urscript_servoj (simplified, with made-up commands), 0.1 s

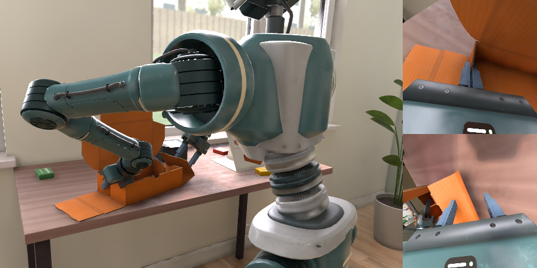R joints 84 58 -112 96 -65 35 -148, 486 -208 52, 20 56 -80, -17 -78 -60, 62. L joints 80 28 -121 108 14 -73 115, 511 111 38, 78 4 -63, 5 -100 0, 2. Torso joints 347. Base. Camera -316 641 410, 63 -75 -20, -76 -65 4
right: servoj([1.4575, 1.0138, -1.9501, 1.6748, -1.1348, 0.6057, -2.5829])
right: rq_move(110)
left: servoj([1.4049, 0.4838, -2.1162, 1.8884, 0.2432, -1.2690, 2.0078])
left: rq_move(250)
set_torso([0.347])
set_base([0.000, 0.000, 0.0000])

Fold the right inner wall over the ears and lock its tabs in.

right: servoj([1.5223, 0.9952, -2.0254, 1.7761, -1.3388, 0.4710, -2.3620])
right: rq_move(101)
left: servoj([1.3678, 0.4649, -2.1380, 1.8578, 0.1523, -1.2981, 2.0516])
left: rq_move(255)
set_torso([0.346])
